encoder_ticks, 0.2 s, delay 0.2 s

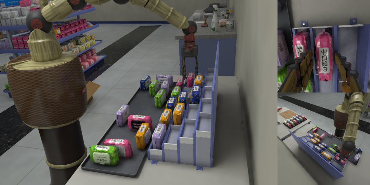R joints -18 64 14 49 0 53 -65, 784 242 141, 0 0 -100, 99 -14 0, 52. Torso joints 406. Base. Camera 780 -1194 678, -20 89 -40, 98 17 -10
1846,2778,2209,2600,2049,2651,1314,52,406,0,0,2048

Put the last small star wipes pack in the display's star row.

1846,2744,2209,2620,2049,2665,1314,52,406,0,0,2048
